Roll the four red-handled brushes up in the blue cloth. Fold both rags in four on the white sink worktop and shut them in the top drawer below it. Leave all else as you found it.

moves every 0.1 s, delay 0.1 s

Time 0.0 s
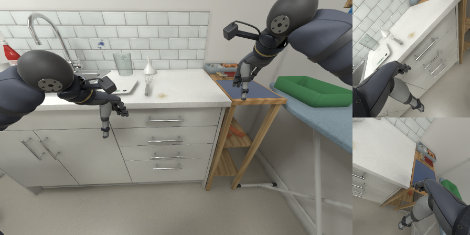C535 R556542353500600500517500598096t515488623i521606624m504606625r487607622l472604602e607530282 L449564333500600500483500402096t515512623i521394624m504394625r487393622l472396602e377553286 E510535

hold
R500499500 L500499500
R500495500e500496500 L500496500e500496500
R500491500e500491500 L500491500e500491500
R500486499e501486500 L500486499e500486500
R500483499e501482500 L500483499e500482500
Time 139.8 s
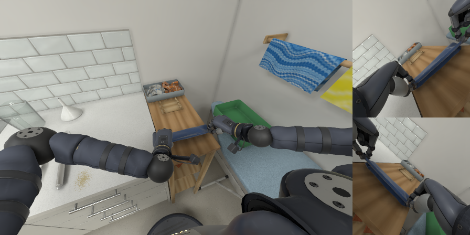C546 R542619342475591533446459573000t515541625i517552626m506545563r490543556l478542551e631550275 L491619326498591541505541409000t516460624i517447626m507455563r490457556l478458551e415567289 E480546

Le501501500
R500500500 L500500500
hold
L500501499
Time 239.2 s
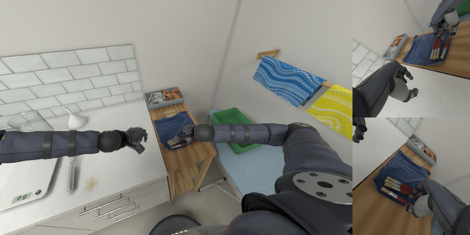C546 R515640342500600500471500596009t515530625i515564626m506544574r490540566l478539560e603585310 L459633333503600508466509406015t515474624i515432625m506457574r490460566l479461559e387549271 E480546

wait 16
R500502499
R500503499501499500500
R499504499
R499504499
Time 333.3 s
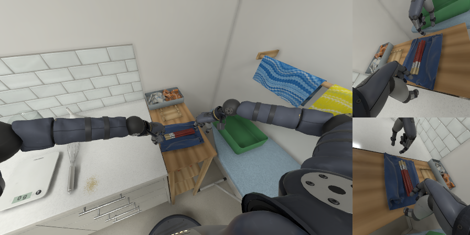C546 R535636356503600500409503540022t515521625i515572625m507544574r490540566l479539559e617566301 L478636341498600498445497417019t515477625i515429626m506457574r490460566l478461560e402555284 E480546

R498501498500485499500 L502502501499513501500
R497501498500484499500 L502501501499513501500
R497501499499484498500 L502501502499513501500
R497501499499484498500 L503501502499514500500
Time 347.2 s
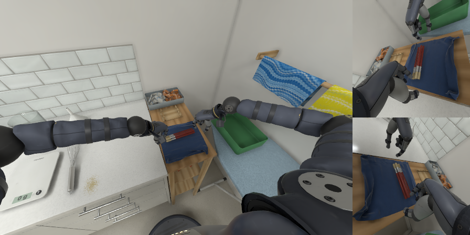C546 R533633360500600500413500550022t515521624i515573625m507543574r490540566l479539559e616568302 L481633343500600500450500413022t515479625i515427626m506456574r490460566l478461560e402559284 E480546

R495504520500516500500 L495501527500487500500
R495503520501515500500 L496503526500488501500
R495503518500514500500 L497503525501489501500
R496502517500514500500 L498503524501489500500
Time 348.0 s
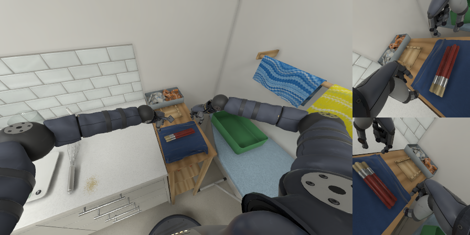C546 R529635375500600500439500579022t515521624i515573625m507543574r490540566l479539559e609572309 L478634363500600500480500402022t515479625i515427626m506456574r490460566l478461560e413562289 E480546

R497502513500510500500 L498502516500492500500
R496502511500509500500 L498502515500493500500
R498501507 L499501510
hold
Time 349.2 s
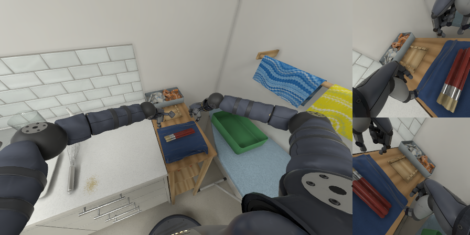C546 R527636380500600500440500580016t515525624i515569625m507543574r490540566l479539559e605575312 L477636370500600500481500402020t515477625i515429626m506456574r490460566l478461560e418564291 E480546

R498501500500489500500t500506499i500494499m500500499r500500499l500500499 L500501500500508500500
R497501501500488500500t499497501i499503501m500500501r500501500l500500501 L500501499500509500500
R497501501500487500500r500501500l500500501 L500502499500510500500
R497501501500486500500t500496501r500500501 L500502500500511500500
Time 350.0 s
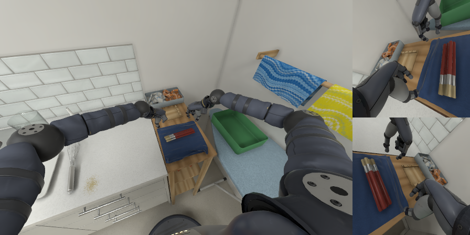C546 R525637381500600500415500552019t515523625i515571626m507543575r490540567l479539560e602575314 L478637369500600500454500411020t515477625i515429626m506456574r490460566l478461560e416565290 E480546

R496502501500484500500 L500502500500513500500
R497502501500484500500 L500503499500513500500
R497502501500484500500 L500503499500513500500
R498502501501484500500 L500503500500512500500
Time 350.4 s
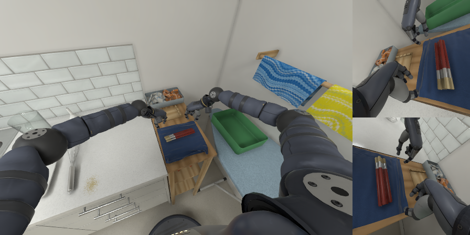C546 R524638382500600500405500531019t515523625i515571626m507543575r490540567l479539560e598577317 L478639369500600500437500422020t515477625i515429626m506456574r490460566l478461560e417568289 E480546

R498503500500485500500 L500504500500512500500
R499504500500486500500 L500505500500511500500
R500505500500487500500 L500506500500510500500
R500506500500487499500 L500506500500509500500
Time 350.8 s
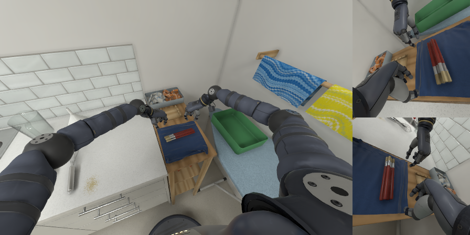C546 R523640382499600500400499509019t515523625i515571626m507543575r490540567l479539560e593579319 L478640369500600500425500434020t515477625i515429626m506456574r490460566l478461560e419573289 E480546

R500507500500489499500 L500507499500507500500
R499507500500493500500 L500507499
R500508500500497500500 L500507500
R500509500 L500507500
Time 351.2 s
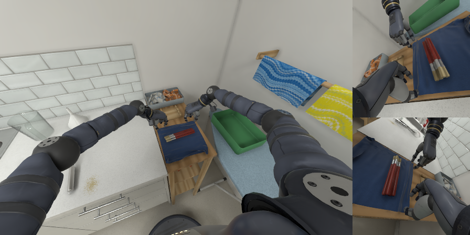C546 R523643382500600500400500496019t515523625i515571626m507543575r490540567l479539560e589581321 L478644369500600500420500440020t515477625i515429626m506456574r490460566l478461560e421576289 E480546

R501509499 L500506500
R501505500 L500504500
R500501500
hold
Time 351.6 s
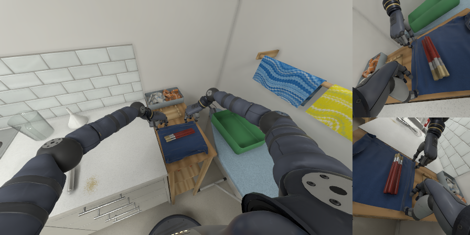C546 R523646382500600500400500495019t515523625i515571626m507543575r490540567l479539560e588582321 L478646369500600500420500440020t515477625i515429626m506456574r490460566l478461560e422578289 E480546

hold
R500500500
L499501500
R500501500 L499502500
R500502500 L500502500
L500502500
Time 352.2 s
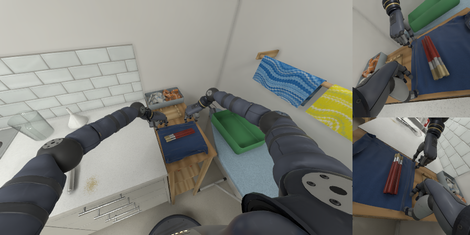C546 R523646382500600500400500495019t515523625i515571626m507543575r490540567l479539560e588582321 L478646369500600500420500440020t515477625i515429626m506456574r490460566l478461560e422578289 E480546

L500502499
R500501500 L500502499
L500503500
R500502500
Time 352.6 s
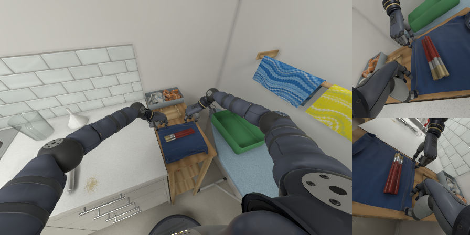C546 R523646382500600500400500495019t515523625i515571626m507543575r490540567l479539560e588583321 L478646370500600500420500440020t515477625i515429626m506456574r490460566l478461560e422579289 E480546

hold
Li499500500
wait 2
R499502500t500506500i500494500 Lt501494500i500506500
R498502500 L501504501
R498502500t500506500i500494500 Lt501494500i501506500
R498503500t500506500i501493500 L501504501t500494500i501507500
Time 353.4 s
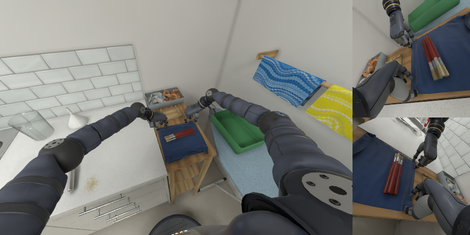C546 R523646382500600500400500495013t515527625i515567626m507543575r490540567l479539560e587583322 L478646370500600500420500440014t515474625i515433626m506456574r490460566l478461560e423579289 E480546

R498503500i501492500 L501504501i501507500
R498503500t500505500i501492500 L501504501t500495500i501508500
R499503500t500505500i501491499 L501504501t500495499i501509499
R499503500t500505500i501490499 L501505501t500495500i501509499
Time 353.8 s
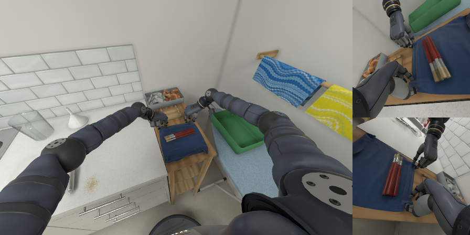C546 R522646382499600500400499495005t515532625i515562627m507543575r490540567l479539560e587583322 L479646371500600501420501440007t515468625i515437627m506456574r490460566l478461560e424579289 E480546

R499503500t500506500i501491499 L501505500t500495500i501509499
R499503500t500506499i501491498 L500505500t500496500i501509499
R499503500t500506500i501491498 L500505500t500495500i502509499
R497503500t500507499 L500504501t500495500i502509498
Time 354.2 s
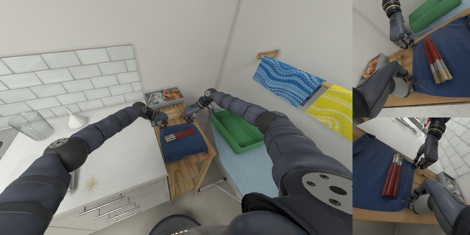C546 R521646382500600500400500495000t515538625i516553626m507543575r490540567l479539560e586583322 L480646371501600501420501440000t515462625i516444627m506456574r490460566l478461560e425579290 E480546

R497503500t500507498i501493498m500500499r500500499l500500499 L501504501t500495500i501507498
R497503501t502517494i503485494m500500497r500500497l500500497 Lt500494498i500506498
R498503501t503525489i505477489l501500497 L501504502t501485495i502515495m500500498r500499498l501500498
Rt503527489i504475488m500500497r500500497 Lt502476490i504522490m500500497r500500497
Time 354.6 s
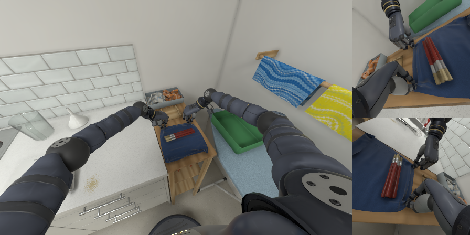C546 R520646382500600500400500495000t515539625i517552626m507543573r490540565l478539559e586583322 L480646372500600500420500440000t515462626i516448626m506456574r490460566l478461560e426579290 E480546

Rm500500497r500500497l501501497 Lt503472488i505525488m500500497r500500497l501499497
R500503501t503526489m500500497r500500497 Lt503472488m500500497r500500497
R500504501m500500497r500500497l500500498 L500503500m500500497r500500497l501500498
Rm500500497r500500497l500500498 Lm500500497r500500497l500500498
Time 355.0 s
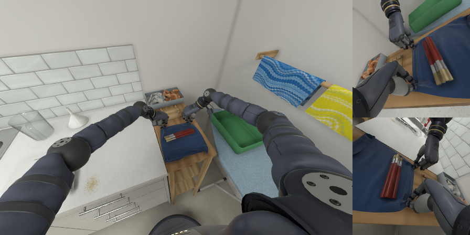C546 R520646382500600500400500495000t514539625i517552626m507543569r490540561l479540555e586583322 L480646372500600500420500440000t515461625i517448626m506456571r490460562l479460556e427579290 E480546

Rm500500497l500500498 Lm500500497r500500497l500500498
Rm500500497r500501497l500501498 Lm500500497l500500498
Rm500500497l500501498 Lm500500497r500499497l500499498
R500502500m500501498 L500502500500501500500m500500497l500499498
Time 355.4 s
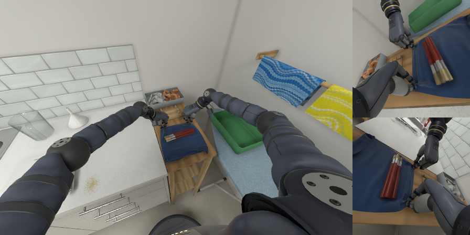C546 R520646382500600500400500495000t514539625i517552626m507543565r490541558l479541552e586583322 L480646372500600500420500440000t515461625i516448626m507456566r490460559l479460553e427579290 E480546

R500500500r499501499l500501499 L500499500
R501497499m500501499 L501497499m500499498r499499499l500499499
R501494498m500501499r499501499 L501494499l500499499
R500493498r500502499 L501493498r500499499
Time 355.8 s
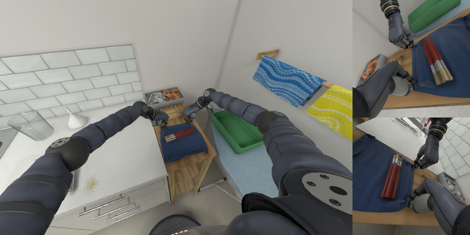C546 R520646381500600500400500495000t514539625i517552626m507544563r490542556l478542551e587583321 L480646371500600500420500440000t515461625i516448626m507456564r490459557l478459552e426578289 E480546

R500493498 L500493497r500498499
R501493499 L500493498
R501493499 L500493499
R500495499 L500495499
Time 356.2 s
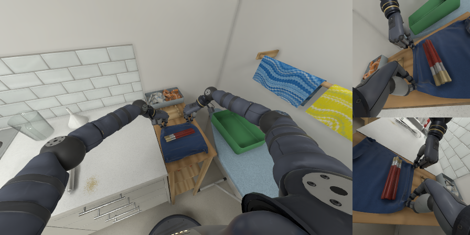C546 R521643381500600500400500495000t514539625i517552626m507545563r490543556l478542551e588581321 L481642370500600500420500440000t515461625i516448626m506455563r490457556l478458551e424576290 E480546

R500498499
hold
hold
R501499498500499500500 L501498498
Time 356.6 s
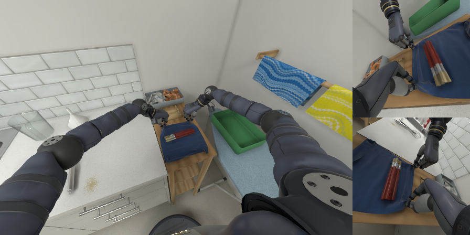C546 R521642380500600500400500495000t514539625i517552626m507545563r490543556l478542551e589581321 L481642370500600500420500440000t515461625i516448626m507455563r490457556l478458551e423576290 E480546

R502497496 L502496495500501500500
R502495495500499500500 L502495494
R501494494500498500500 L502495493499501500500
R502494494 L501495494
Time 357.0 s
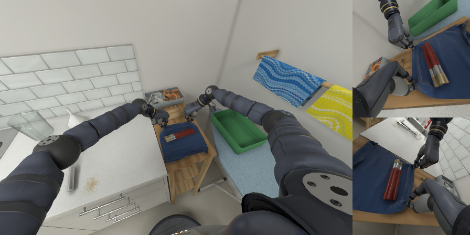C546 R521640379500600500400500494000t514539625i517552626m507545563r490543556l478542551e590581321 L482640368500600500419500441000t515461625i516448626m506455563r490457556l478458551e422575289 E480546

R502495494500499500500 L501495494500501499500
R502496494500499500500 L502495493
R502495493500498500500 L503495492500501500500
R503496492 L503496490
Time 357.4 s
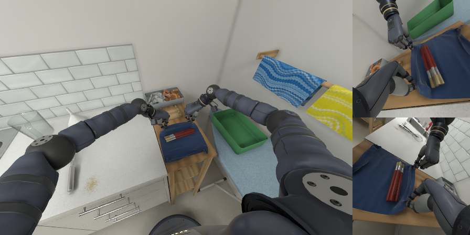C546 R522638376500600500400500491000t514539625i517552626m507545563r490543556l478542551e593579319 L483638365500600500418500442000t515461625i516448626m507455563r490457556l478458551e418574288 E480546

R504497491 L504497489
R503498490 L504498489e492494498
R503497490 L504498488
R504498489 L504498488
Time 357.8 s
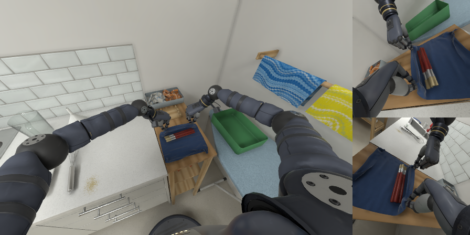C546 R524637372500600500400500491000t514539625i517552626m507545563r490543556l478542551e597579317 L484637360500600500418500443000t515461625i516448626m507455563r490457556l478458551e415572288 E480546

R504499488 L504499488
R504501488 L504500487
R504501489 L505500487
R504501489 L504501488
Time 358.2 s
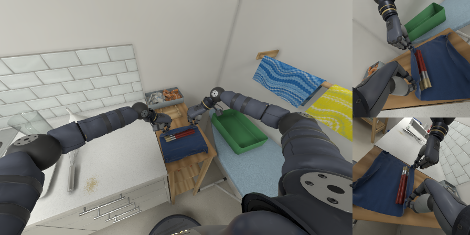C546 R526637367500600500400500491000t514539625i517552626m507545563r490543556l478542551e601578314 L486636355500600500418500443000t515461625i516448626m507455563r490457556l478458551e412571287 E480546

R504502489499500500500 L504502488
R504503489 L504503488
R503504490 L504503488
R503505491 L504504489e497498499
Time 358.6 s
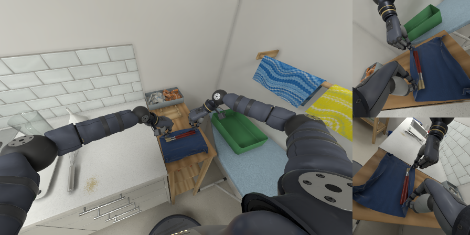C546 R527638363500600500400500491000t514539625i517552626m507545563r490543556l478542551e603578312 L488637350500600500418500443000t515461625i516448626m506455563r490457556l478458551e410571286 E480546

R503505491 L504505490e498499499
R503505492 L503505491e498500499
R503505493 L502505492e498501499
R502506494e504497497 L502506493e499502499
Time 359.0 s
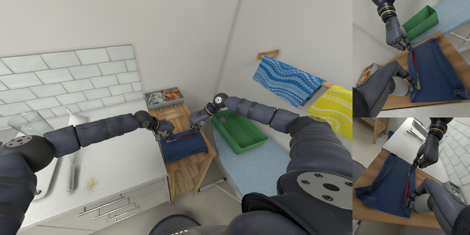C546 R528640359500600500400500491000t514539625i517552626m507545563r490543556l478542551e606577310 L489640346500600500418500443000t515461625i516448626m507455563r490457556l478458551e409571285 E480546

R502506495 L502506494
R501505496 L502506495
R501506495 L501507496
R501506496 L502507496
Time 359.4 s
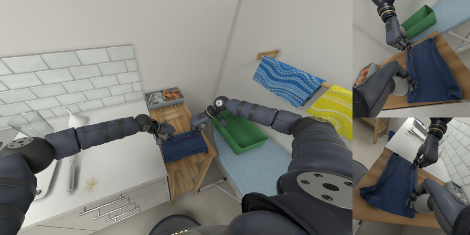C546 R529643357500600500400500491000t514539625i517552626m507545563r490543556l478542551e607577309 L490642344500600500418500443000t515461625i516448626m507455563r490457556l478458551e409572285 E480546

R501506497 L501506496
L501503497
hold
R500501500
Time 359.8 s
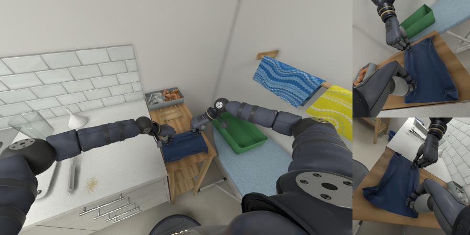C546 R529644356500600500400500491000t514539625i517552626m507545563r490543556l478542551e608577309 L491644343500600500418500443000t515461625i516448626m507455563r490457556l478458551e409573285 E480546

hold
hold
hold
hold
